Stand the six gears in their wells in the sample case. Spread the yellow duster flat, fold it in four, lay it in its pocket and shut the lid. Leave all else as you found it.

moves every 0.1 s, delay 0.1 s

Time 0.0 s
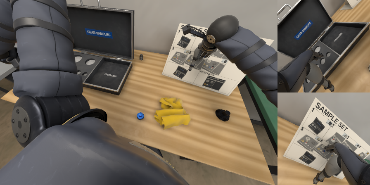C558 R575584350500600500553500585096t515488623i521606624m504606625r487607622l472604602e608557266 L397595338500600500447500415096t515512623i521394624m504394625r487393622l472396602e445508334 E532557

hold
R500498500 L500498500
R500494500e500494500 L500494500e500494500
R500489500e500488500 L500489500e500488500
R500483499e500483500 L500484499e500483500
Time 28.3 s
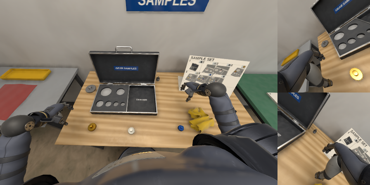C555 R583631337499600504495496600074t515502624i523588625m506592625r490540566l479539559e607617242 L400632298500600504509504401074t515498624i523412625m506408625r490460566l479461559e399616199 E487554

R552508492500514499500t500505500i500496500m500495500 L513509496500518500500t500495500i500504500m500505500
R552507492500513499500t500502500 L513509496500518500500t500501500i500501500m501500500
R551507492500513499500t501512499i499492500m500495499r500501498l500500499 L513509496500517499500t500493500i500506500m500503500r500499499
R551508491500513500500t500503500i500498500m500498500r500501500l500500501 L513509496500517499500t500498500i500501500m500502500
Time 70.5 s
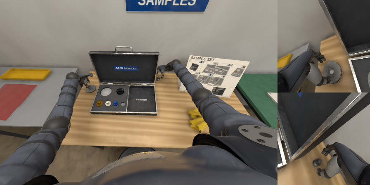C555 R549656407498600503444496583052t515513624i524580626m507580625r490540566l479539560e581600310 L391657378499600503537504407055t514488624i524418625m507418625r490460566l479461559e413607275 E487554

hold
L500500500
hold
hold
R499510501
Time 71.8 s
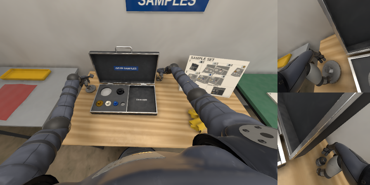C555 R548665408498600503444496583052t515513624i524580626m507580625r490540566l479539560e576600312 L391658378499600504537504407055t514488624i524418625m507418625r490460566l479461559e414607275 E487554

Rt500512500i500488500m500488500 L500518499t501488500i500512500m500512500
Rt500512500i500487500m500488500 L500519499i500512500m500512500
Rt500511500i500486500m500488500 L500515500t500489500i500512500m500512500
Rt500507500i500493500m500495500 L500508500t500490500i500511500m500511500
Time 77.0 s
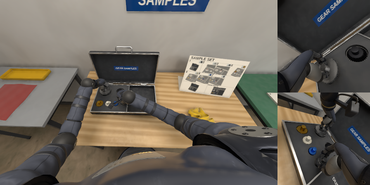C555 R471653335498600503445497584023t515526624i526563626m506564625r490543556l478542551e559625286 L431654365500600504498504400020t515472624i525437625m507437626r490457556l478458551e419620261 E487554

R501508499
R501509499
R501508499
R500504500
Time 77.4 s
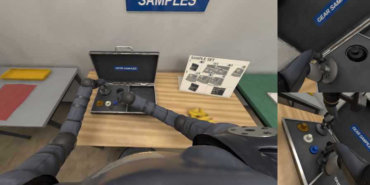C555 R471657335498600503445497584023t515526624i526563626m506564625r490543556l478542551e560626285 L431654365500600504498504400020t515472624i525437625m507437626r490457556l478458551e419620261 E487554

hold
hold
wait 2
Lt502480494
R500498498
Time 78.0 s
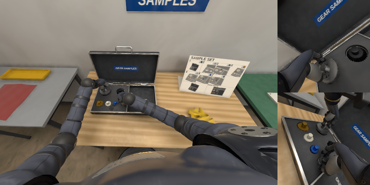C555 R471658335498600503445497584023t515526624i526563626m506564625r490543556l478542551e560626285 L431654365500600504498504400020t515472624i525437625m507437626r490457556l478458551e419620261 E487554

hold
hold
Lm499510496
hold
Rt504526491i496484494m499489495
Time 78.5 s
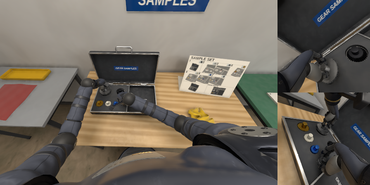C555 R470658335498600503445497584023t515526624i526563626m506564625r490543556l478542551e560626285 L431654365500600504498504400020t515472624i525437625m506437626r490457556l478458551e419620261 E487554

R501499499t501509498i498495499m500496499 L500497500
Rt500499500i500501500m500501500 L499497500500499500500
Rt500498500i501502500m500502500
Rt500498500i501503500m500503500
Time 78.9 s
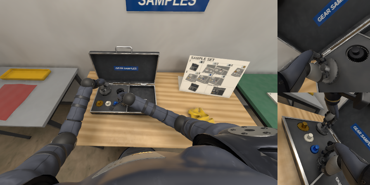C555 R471658335498600503445497584027t515523625i526565626m506565625r490543556l478542551e560626285 L431654365500600504499504400020t515472624i525437626m506437626r490457556l478458551e419620261 E487554

Rt500497500i500504500m500504500
R500498499t500491500i499511500m500511500r500498504l500499504
R500489499t500494500i499510499m500509500l500499503
R501477500t500497500i499506499r500498507l501498505
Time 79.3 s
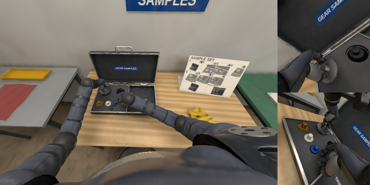C555 R470656335498600503445497584043t515517625i525575626m506575625r490541559l478541553e559625285 L431654365500600504499504400020t515472624i525437626m506437626r490457556l478458551e419620261 E487554

R506468500501499500500r500500504l500500503
R514464500501497500500i499500500r500500504l500500503
R528467502500495500500r500500502l500500503e524491513
R540473504499493500500r500500502l500500502e537489511
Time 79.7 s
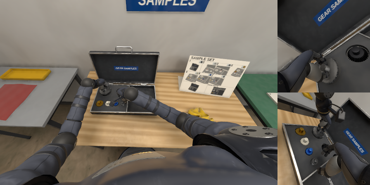C555 R477642336498600504442496581045t515517625i524576625m506576625r490541564l478540557e565622290 L431654365500600504499504400020t515472624i525437626m506437626r490457556l478458551e419620261 E487554

R546478504499492500500r500500502e544487506
R548481503500491500500l501500501
R549484503500491500500r500499501
R550487503500491500500 Lt501481494
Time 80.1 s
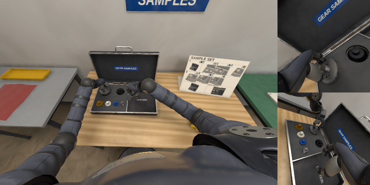C555 R495634337497600503433495574045t515517625i524576625m506576625r490541566l478540559e579618291 L431654365500600504499504400020t515472624i525437626m506437626r490457556l478458551e419620261 E487554

R550490502499490500500l500499501
R550493502499490500500
R551496502500491500500
R551498501500491500500
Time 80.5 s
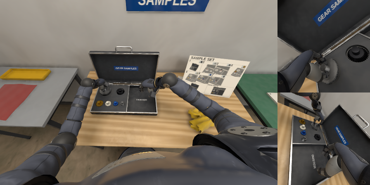C555 R517630339497600502423496563045t515517625i524576625m506576625r490540566l479539560e602608287 L431654365500600504499504400020t515472624i525437625m506437626r490457556l478458551e419620261 E487554

R551501500500490500500
R551504499500490500500
R549507498499491500500
R545508497499492500500
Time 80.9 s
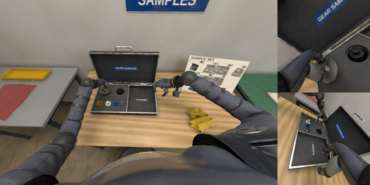C555 R542632339496600502413496550045t515517625i524576625m506576625r490540566l479539560e625588275 L431654365500600504499504400020t515472624i525437625m506437626r490457556l478458551e419620261 E487554

R535507498500494500500
R524505498500496500500
R512503498
R504501499500499499500
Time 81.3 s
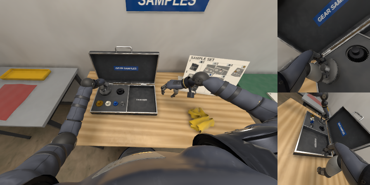C555 R553634338496600502410496544045t515517625i524576625m506576625r490540566l479539560e630580271 L431654365500600504499504400020t515472624i525437625m506437626r490457556l478458551e419620261 E487554

hold
R500499499
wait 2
R500500498
L500496499
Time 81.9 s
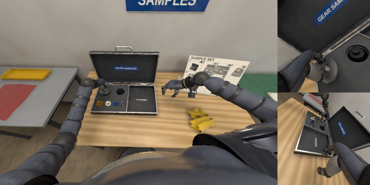C555 R553634338497600502410496544045t515517625i524576625m506576625r490540566l479539560e631579271 L431654365500600504499504400020t515472624i525437625m506437626r490457556l478458551e419620261 E487554

hold
hold
hold
L501500500
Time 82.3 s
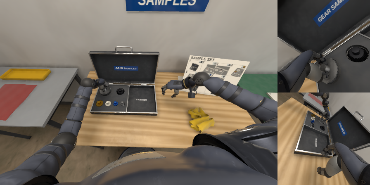C555 R553634338497600502410496544045t515517625i524576625m506576625r490540566l479539560e631579271 L431653365500600504499504400020t515472624i525437625m506437626r490457556l478458551e419620261 E487554

L501502500
L501505500
L500506499
L500507499
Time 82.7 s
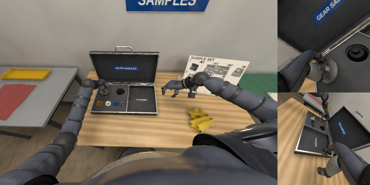C555 R553634338497600502410496544045t515517625i524576625m506576625r490540566l479539560e631579271 L431656365500600504499504400020t515473625i524438625m506437625r490457556l478458551e419620261 E487554

L500509499
Lt502478493i497509496
L500500500
hold
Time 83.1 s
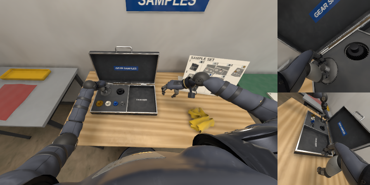C555 R553634338497600502410496544045t515517625i524576625m506576625r490540566l479539560e631579271 L431659365500600504499504400020t515472625i523438625m506437626r490457556l478458551e420620260 E487554

Lt502476492i498511496m500510495
L500500500t502481494i499509497m500509496
Lt501494499i500503499m500503499
Lt500501500i500499500m500499500
Lt500502500i500498500m500498500
